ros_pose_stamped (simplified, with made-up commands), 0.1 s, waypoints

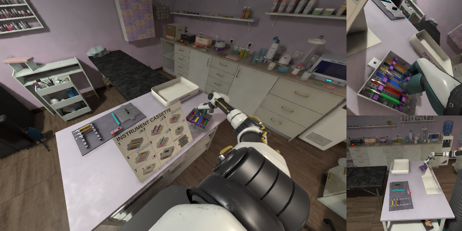R 401 -630 66, 0 0 -100, 97 23 0, 0, tips 16 36 124, 16 56 126, 6 45 65, -10 42 57, -22 42 52. Base. Head -40 45. Camera 53 -60 712, 54 -45 -71, -64 -77 0
pose: {position: {x: 0.4010, y: -0.6302, z: 0.0657}, orientation: {x: -0.622, y: -0.783, z: 0.000, w: 0.000}}
gripper: {position: 0.0000}
thumb: {thumb_x: 0.0159, thumb_y: 0.0365, thumb_z: 0.1242}
index: {index_x: 0.0163, index_y: 0.0560, index_z: 0.1255}
middle: {middle_x: 0.0064, middle_y: 0.0450, middle_z: 0.0648}
ring: {ring_x: -0.0103, ring_y: 0.0424, ring_z: 0.0570}
little: {little_x: -0.0216, little_y: 0.0415, little_z: 0.0520}
base: {forward: 0.0000, left: 0.0000, turn_left: 0.000}
head: {pan: -0.700, tilt: 0.787}

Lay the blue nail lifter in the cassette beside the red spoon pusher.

pose: {position: {x: 0.4010, y: -0.6302, z: 0.0507}, orientation: {x: -0.623, y: -0.783, z: -0.001, w: -0.002}}
thumb: {thumb_x: 0.0171, thumb_y: 0.0435, thumb_z: 0.1221}
index: {index_x: 0.0172, index_y: 0.0501, index_z: 0.1233}
middle: {middle_x: 0.0063, middle_y: 0.0445, middle_z: 0.0649}
ring: {ring_x: -0.0106, ring_y: 0.0419, ring_z: 0.0577}
little: {little_x: -0.0210, little_y: 0.0412, little_z: 0.0524}
base: {forward: -0.0002, left: -0.0002, turn_left: 0.000}
head: {pan: -0.696, tilt: 0.786}
